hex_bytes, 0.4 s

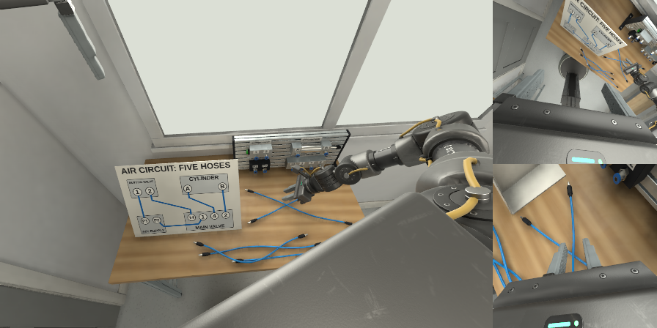R 167 742 434, -56 81 16, 30 2 96, 30. L -255 129 243, 0 100 0, 89 0 46, 110. Base. Head -27 51. Camera 807, 0 78 63, 100 0 0

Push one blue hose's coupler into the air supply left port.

BDC82CA537AD80D84DB9D800800800800800800000800800800800800
